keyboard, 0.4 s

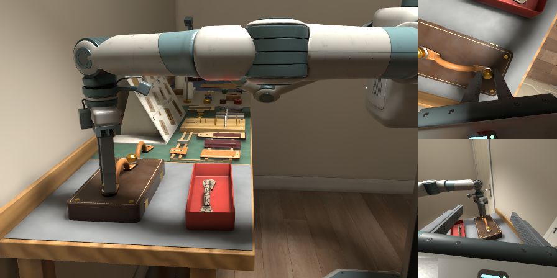R -122 115 1198, -35 7 -93, -90 26 36, 128. L -209 334 791, 0 100 1, 37 0 -93, 31. Base. Camera 398, 0 29 96, 100 0 0

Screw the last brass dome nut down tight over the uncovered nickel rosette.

L> q48
